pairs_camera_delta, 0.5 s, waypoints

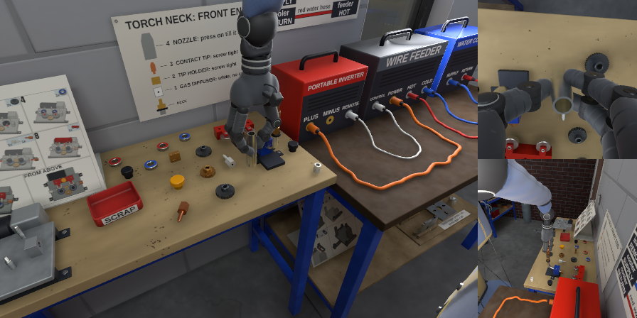R 35 -38 679, 0 81 58, -89 26 -37, 11, tips 0 -17 175, 15 17 178, -15 17 178. Base. Camera 1320, -3 -80 -60

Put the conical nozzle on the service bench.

position x=+4 y=+42 z=+33 rotation rx=+0.0 ry=-0.2 rz=+0.3 grip=-11 thumb thumb_x=+0 thumb_y=+25 thumb_z=-12 index index_x=+0 index_y=-21 index_z=-9 middle middle_x=+0 middle_y=-21 middle_z=-9 | base forward=+0 left=+0 turn_left=+0.0
